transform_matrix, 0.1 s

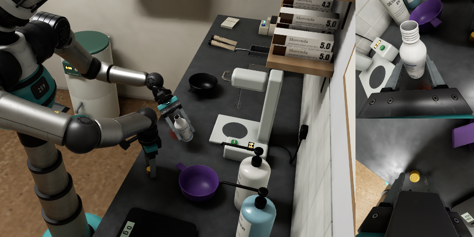R 367 89 21, 0 0 -100, 65 -76 0, 50. L 450 240 76, 69 -46 -56, -70 -61 -36, 45. Camera 714 -660 939, -24 73 -64, 95 31 0
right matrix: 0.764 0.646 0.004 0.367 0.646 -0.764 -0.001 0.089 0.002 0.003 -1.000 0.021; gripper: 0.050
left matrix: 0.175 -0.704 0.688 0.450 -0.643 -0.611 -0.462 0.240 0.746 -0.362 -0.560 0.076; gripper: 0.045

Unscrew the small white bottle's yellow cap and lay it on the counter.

right matrix: 0.764 0.646 0.007 0.367 0.646 -0.764 0.005 0.087 0.008 0.001 -1.000 0.048
left matrix: 0.164 -0.716 0.679 0.466 -0.693 -0.573 -0.437 0.229 0.702 -0.398 -0.590 0.097; gripper: 0.035
